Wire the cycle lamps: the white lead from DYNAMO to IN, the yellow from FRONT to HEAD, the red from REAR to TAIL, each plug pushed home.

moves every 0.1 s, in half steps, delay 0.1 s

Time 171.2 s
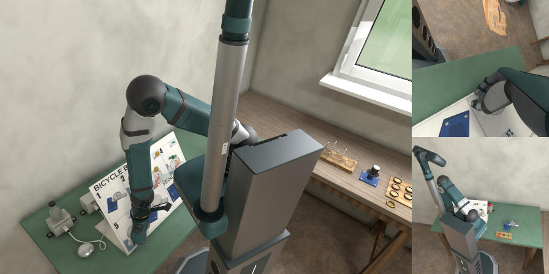C538 R461725387500583555478554419011t515533624i521560626m505559624e472577386

R490502507
hold
Rm500505502
hold
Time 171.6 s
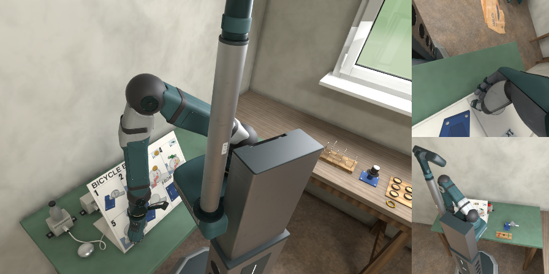C538 R459725389501583555476554419012t515533624i521560626m504560625e472578387

Rt500494500i500506500m500511502
R509498495500498500500t500486500i500514500m500520502
R521494488500494500500m500522501
R544484476500486500500m500511500
R559478468502480496500m500499499
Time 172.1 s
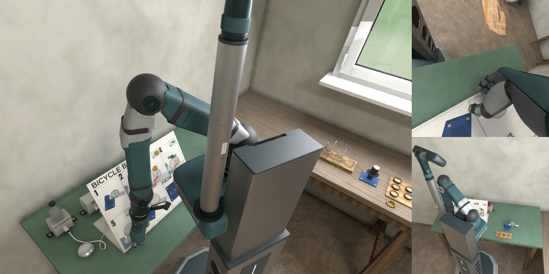C538 R462724387500583555479554419040t515521625i521573626m504580626e472577386

R555478468507482486500m500494499
R536484475512486475500
R516492485515492467500
R501496494519498465500m500499500
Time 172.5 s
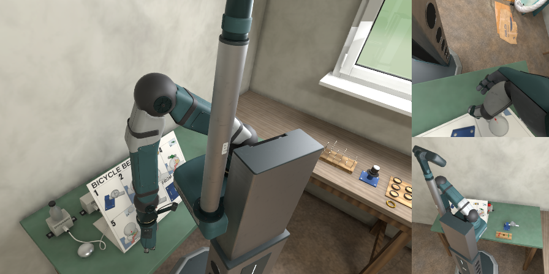C538 R472720381502580560496560420041t515519624i521574626m504575625e478573379

R496498498519500465500
R496500498517500468500
R496500498515502472500
R496500498513502477500
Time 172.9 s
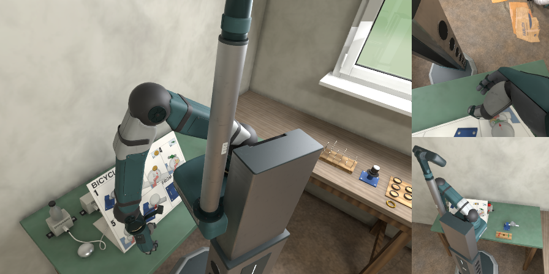C538 R472719381520569569512569428040t515519624i521574626m504575625e476578377

R497500501508500484500
R499500502504500491500
hold
hold
